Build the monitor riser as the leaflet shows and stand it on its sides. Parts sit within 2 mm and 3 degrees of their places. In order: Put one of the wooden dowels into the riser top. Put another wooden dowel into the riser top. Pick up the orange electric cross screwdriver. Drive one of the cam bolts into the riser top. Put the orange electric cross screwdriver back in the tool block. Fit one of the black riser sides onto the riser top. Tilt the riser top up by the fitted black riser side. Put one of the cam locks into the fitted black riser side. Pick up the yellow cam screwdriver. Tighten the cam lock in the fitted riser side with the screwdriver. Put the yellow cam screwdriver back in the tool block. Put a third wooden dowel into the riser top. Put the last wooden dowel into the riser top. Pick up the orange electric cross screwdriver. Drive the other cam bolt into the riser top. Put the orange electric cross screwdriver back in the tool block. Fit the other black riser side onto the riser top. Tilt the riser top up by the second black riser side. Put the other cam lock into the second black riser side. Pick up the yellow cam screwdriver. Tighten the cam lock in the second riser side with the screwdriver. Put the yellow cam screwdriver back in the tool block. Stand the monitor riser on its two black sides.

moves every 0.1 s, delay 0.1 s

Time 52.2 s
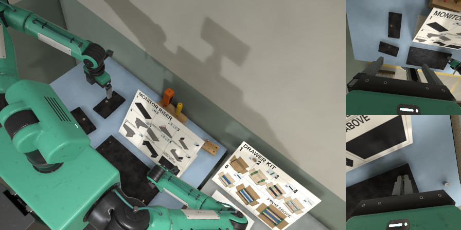C560 R529839338510599508563500423007e586742279 L454753419500600500578500437110e366681444

hold
hold
hold
hold
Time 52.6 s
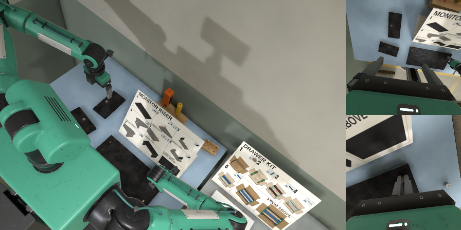C560 R529840338510599508563500423006e585743279 L454753419500600500578500437110e366681444

R500501499
R500498499500500500512
hold
hold
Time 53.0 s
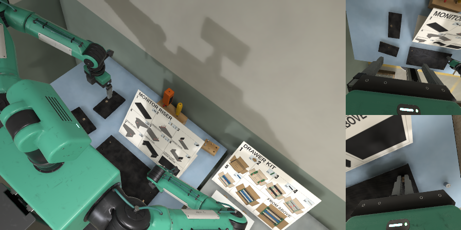C560 R529840338510599508563500423018e585743279 L454753419500600500578500437110e366681444

hold
R499495500
R500476502
R500456505500499500540e510478501
